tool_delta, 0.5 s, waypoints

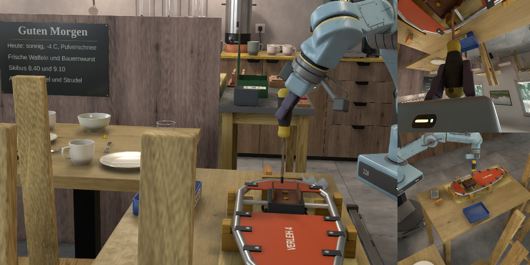R 168 201 1123, -43 86 26, -46 4 -89, 31. Base. Camera 445, 0 21 98, 100 -2 0

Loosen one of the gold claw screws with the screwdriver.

R510501502500500499469 B500500500
